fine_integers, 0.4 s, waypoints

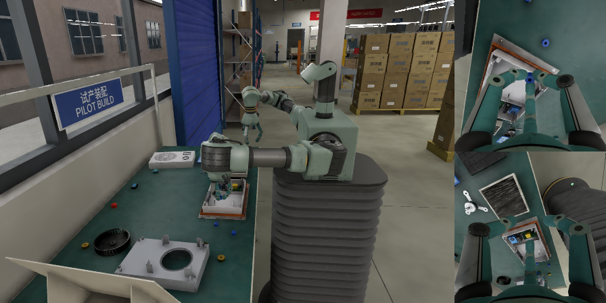R 324 -344 1047, 0 0 -100, -63 78 0, 53, tips 0 -34 147, 30 17 147, -30 17 147. L 433 57 931, 0 0 -100, 51 86 0, 12, tips 0 13 146, 12 -7 146, -13 -7 146. Base. Camera 256 1094 1545, 13 -92 -36, -99 -12 -3
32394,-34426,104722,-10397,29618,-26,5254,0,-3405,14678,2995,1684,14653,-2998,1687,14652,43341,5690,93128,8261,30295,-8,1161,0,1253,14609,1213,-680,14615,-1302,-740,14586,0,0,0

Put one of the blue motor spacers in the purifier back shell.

32381,-34482,104710,-10400,29620,-41,5256,0,-3420,14683,2965,1739,14720,-2966,1739,14720,47494,-2969,89944,8256,30284,-19,0,-100,513,14214,365,-276,14197,-63,-145,13929,-1,1,0
